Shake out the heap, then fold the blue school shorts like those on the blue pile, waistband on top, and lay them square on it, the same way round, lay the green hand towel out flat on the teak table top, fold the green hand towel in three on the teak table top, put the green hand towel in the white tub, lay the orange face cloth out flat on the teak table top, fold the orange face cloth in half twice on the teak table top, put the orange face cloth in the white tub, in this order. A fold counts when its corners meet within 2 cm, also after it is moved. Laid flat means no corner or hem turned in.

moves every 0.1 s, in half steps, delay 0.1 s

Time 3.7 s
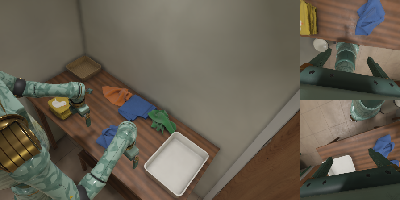C548 R499738373499600501428499569110e460705315 L437746429499600500572500431110e366702438

hold
B502500501
B505499502
B510497504
B516496507
B521496509
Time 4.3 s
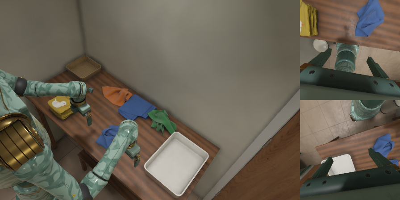C548 R502738376500600501427499568110e464705318 L439746431499600500573500432110e369702441

B524495510
B527494510
B529494511
B529494512
L500500500 B529493512
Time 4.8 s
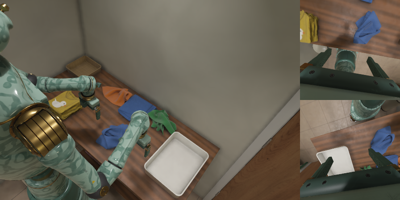C548 R514738390499600501424499565110e478705330 L449746443499600500576500435110e378702449

B528494512
B526495511
B522495509
B518496507
B513497505
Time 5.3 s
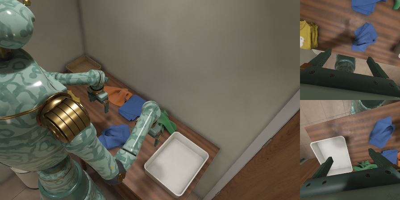C548 R524739403499600501422499562110e491705342 L457746453499600500578500438110e386702456

B508498503
hold
hold
hold
hold
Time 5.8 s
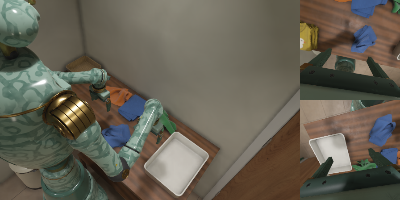C548 R525738405499600501421499562110e492705344 L458746454499600500579500438110e387702457

R500498502e508504499 L500498500e502506502
Re516508496 Le503514504
R500498500e523512494 Le505520505
Re527514494 Le507524507
Re531516493 Le507528509
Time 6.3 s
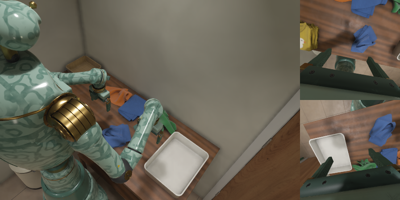C548 R525738405500600501421499562110e497708342 L458746454499600500579500438110e388706458

R500498500e535516493 Le510528513
Re538516494 Le511526519
R500498500e540516494 Le512524525
Re540514494 Le511520533
R500498502e542510494 Le512516539
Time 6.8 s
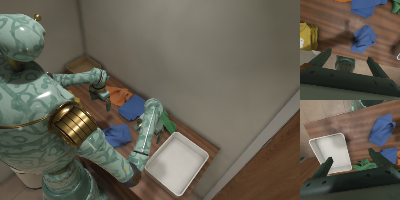C548 R525738405500600501421499562110e507712340 L458745454500600500579500438110e391713464

Re540506494 Le512510539
Re535504493 Le512506537
Re527504494 L498500498e509504531
Re520504497 Le508504523
R500500500e514504498 Le506502515
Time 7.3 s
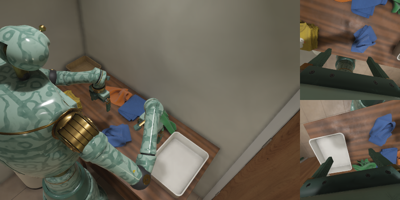C548 R525738405499600500421499562110e515713339 L458746454499600500579500438110e393715473

Re508502497 L500502500
hold
L500500500
hold
hold
L514506514502500498500e506500497
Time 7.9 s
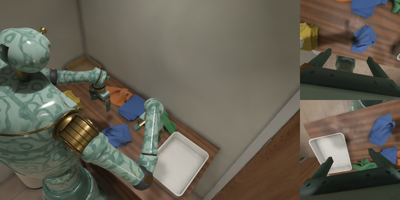C548 R525738405499600500421499562110e516713339 L458746454499600500579500438110e394716474

L531512530505500495500e513502492
L542518540507500495500e517498491
L550520547509500493500e520500487
L557520554511500490500
L559522556511500490500
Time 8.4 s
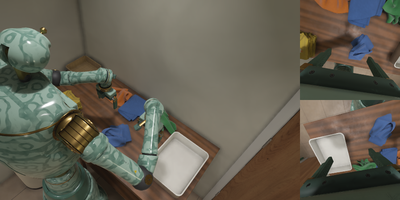C548 R525738405499600500421499562110e517714339 L470751465504600506579500438110e399716471

L564524561513500490500
L566524563513500490500
L564524561513500490500
L562522560512500488500
L559522554510502488500
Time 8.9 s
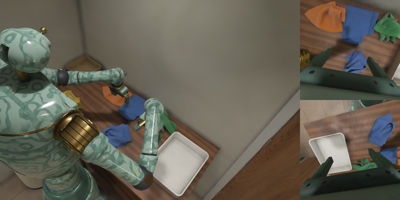C548 R525738405499600500421499562110e517713339 L487758482512598516579501439110e409710469

L554520551511502490500
L547516543509500493500
L538512535507500493500
L521506519
hold
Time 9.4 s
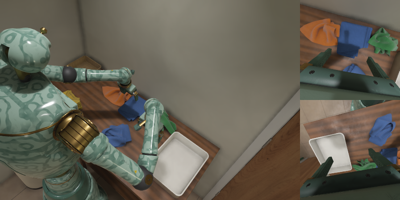C548 R526738405499600500421499562110e517713339 L498762492517596522578500438110e418702467

hold
L500500500
hold
hold
hold
R498500500502500498500
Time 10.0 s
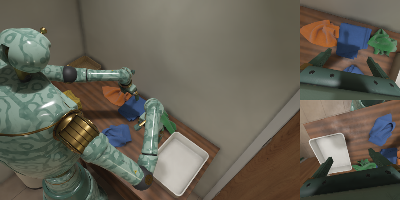C548 R525738405499600500421499562110e517714339 L499762492518596523578500438110e418702467

R500500502501498496500
R505502505501496494500
R510502511503494491500
R512504514504492487500e497506505
R513504520506490483500e495506505
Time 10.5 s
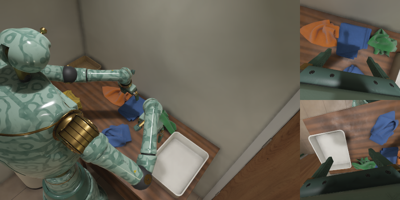C548 R527739407507600503419504558110e516715340 L499762492518596523578500438110e418703467

R516500526507488481500e493508507
R519498532509486476500e491510509
R519496535510484474500e489512510
R519492544514482472500e488514512
R516486552516478469500e486514514
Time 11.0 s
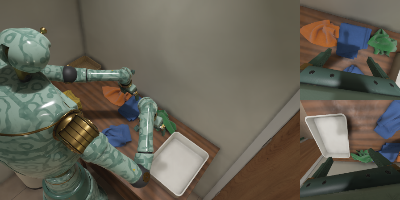C548 R533739416527595514414518547110e513717343 L499762492518596523578500438110e418702467

R513480559517476465500e486514514
R510472567521476463500e484516517
R507462574525474462500e482516517
R500450579526472460500e482516517
R492440582528470457500e482516517
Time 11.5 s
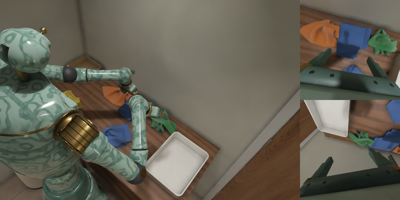C548 R535730435551576540414540532110e510721348 L499762492518596523578500438110e418702467

R482432584529466453500e482516515
R474422583528462447500e480514513
R469420577521460436500e479514511
R468422568508458416500e483512507
R472428555492460396500e490506498
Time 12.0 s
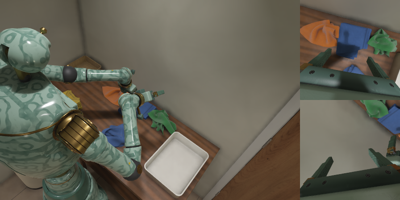C548 R529710457562532572441579516110e505724353 L499762492518596523578500438110e418703467

R473428549484460383500e503498491
R466428544482462379500e518488487
R455432537484464381500e528480486
R442442533487464387500e532474483
R429458527487462389500e534472485
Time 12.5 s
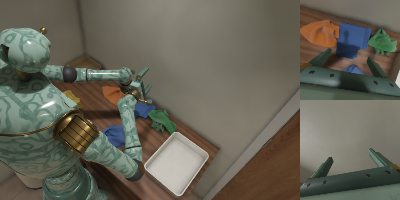C548 R518691468540484590542591498110e510721350 L499762492518596523578500438110e418702467

R420478518489462386500e534472483
R414500509491462386500e532472483
R407518500493460388500e528470486
R400528491496456391500
R394532482501452399500e522476501
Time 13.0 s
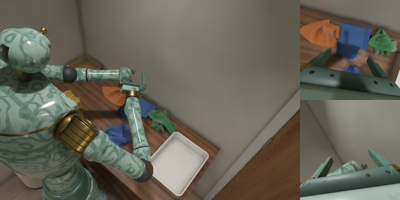C548 R494692470480479596597510522110e518713347 L499762492518596523578500438110e418702467

R388528470508446408500e518482509
R385522459515440413500
R391526448520438416500
R406534439521440422500
R425542434521440424500e514482524
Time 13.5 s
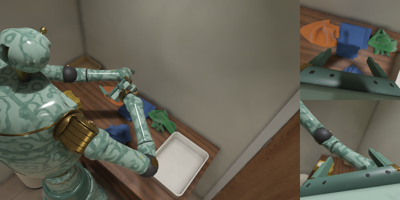C548 R465700459427506569551438559110e522708351 L499762492518596523578500438110e418702467

R447552431521440426500e512484525
R468558432522440428500e514482524
R486558433522442430500e514482524
R503556437522442434500e512482525
R520556442521442436500e511480523
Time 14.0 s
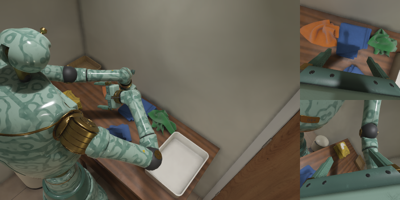C548 R457715441418549531469418548110e526704357 L499762492518596523578500438110e418703467

R533550451517444439500e510480523
R544544459516448443500e509482521
R553538466514450445500e509482519
R558532471513452450500e509482517
R561524477511454452500e509482517
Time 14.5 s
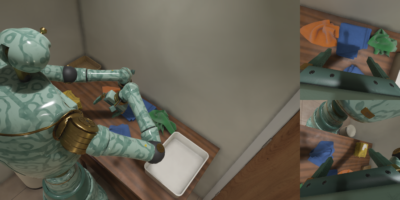C548 R469727430445583507417445508110e528700362 L499762492518596523578500438110e418702467

R562516483509458454500e506484515
R559510489508462458500e506484513
R558506493507466463500e506486513
R554500496505470467500e506488511
R548496499503472469500e504488512
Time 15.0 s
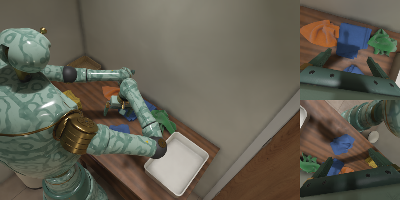C548 R485730427478598500406479474110e529696365 L499762492518596523578500438110e418703467

R543496502502476473500e501490510
R535496501501480478500e503492508
R529494502501484482500e503494506
R523494503502488488500
R514496502501492492500
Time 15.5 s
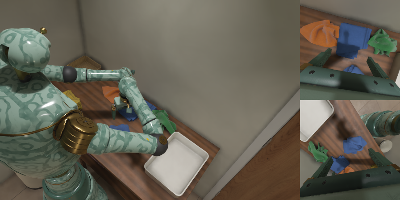C548 R495729428497600500410498456110e530694367 L499762492518596523578500438110e418703467

R508498499499496494500
R502498500
hold
hold
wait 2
R500504498e506492499 L498498500
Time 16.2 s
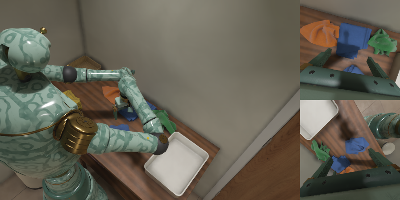C548 R496729428500600500411500455110e530693367 L499762492518596523578500438110e418703467

R500508500e514484498
R500512500e514486500 L500498500e497514509
R500516500e512492500 Le497516509
R498522500e512498500 Le497522509
R498526500e510504500 L500496500e497526509
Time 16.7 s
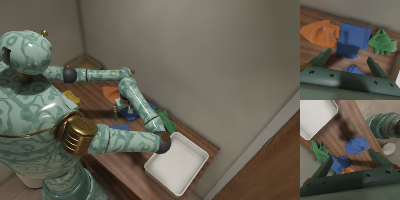C548 R496732428500600500411500455110e534691367 L499762492518596523578500438110e417707469

R500528498e510510500 Le498530510
R500532500e510514500 Le500532512
R500536500e510518502 L500498498e500534512
R500538500e510520502 Le501536510
R498538500e509524503 L498498500e501536510
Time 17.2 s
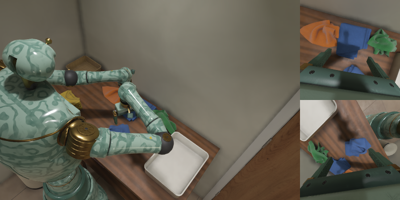C548 R496742428500600499411500455110e536695368 L499762492518596523578500438110e417716472

R498540500e509526503 Le504534512
R500542500e509528503 Le506536511
R500544498e509530503 Le507538509
R500542500e509530505 Le507536509
R498542500e509530505 Le508534511
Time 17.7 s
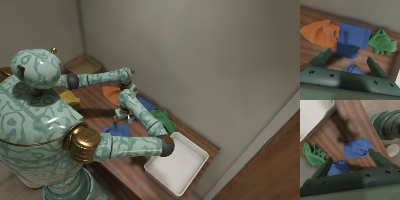C548 R496754428500600499411500455110e539703370 L498762492518596522578500438110e418726475

R498542500e509530505 Le510534511
R500540500e509528505 Le509536509
R500538498e509528505 L498500498e511536508
R498534500e509528507 Le511534508
R498532500e509526507 L500500500e513532508
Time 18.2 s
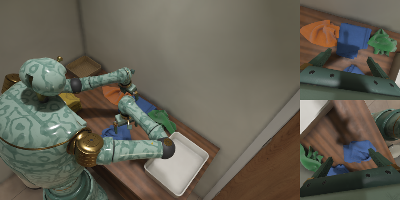C548 R496765428500600499411500455110e541711371 L498762492518596523578500438110e421735478

R498528500e509522505 Le511526508
R500524500e507516503 L500500500e509520509
R500520498e507512503 Le507518505
R498518498e507508503 Le507516505
R498514498e505504503
